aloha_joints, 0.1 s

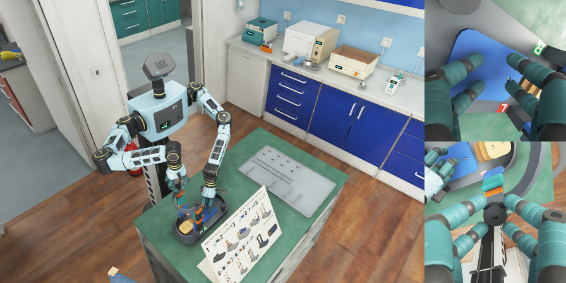R joints 101 55 -86 102 -81 102 -23, 465 -244 299, 0 0 -100, -32 -95 0, 17, tips 18 -17 131, 19 17 131, -19 16 131, -19 -17 131. L joints 79 0 -106 63 -97 44 9, 537 -127 61, 24 -39 -89, 46 -76 45, 24, tips 19 20 132, 19 -20 131, -19 -20 131, -19 20 131. Torso joints 809. Base. Camera 1158 -712 1314, -52 53 -67, 71 70 -1
[1.381, -0.003, -1.850, 1.099, -1.694, 0.770, 0.152, 0.21, 0.019, 0.020, 0.132, 0.019, -0.020, 0.131, -0.019, -0.020, 0.131, -0.019, 0.020, 0.131, 1.767, 0.966, -1.500, 1.785, -1.409, 1.775, -0.410, 0.15, 0.018, -0.017, 0.131, 0.019, 0.017, 0.131, -0.019, 0.016, 0.131, -0.019, -0.017, 0.131, 0.809, 0.000, 0.000, 0.000]

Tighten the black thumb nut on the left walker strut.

[1.368, -0.008, -1.853, 1.084, -1.693, 0.761, 0.140, 0.30, 0.019, 0.020, 0.132, 0.019, -0.030, 0.134, -0.019, -0.032, 0.134, -0.019, 0.020, 0.131, 1.767, 0.962, -1.501, 1.780, -1.411, 1.775, -1.083, 0.15, 0.018, -0.016, 0.131, 0.019, 0.017, 0.131, -0.019, 0.017, 0.131, -0.019, -0.017, 0.131, 0.809, 0.000, 0.000, 0.000]
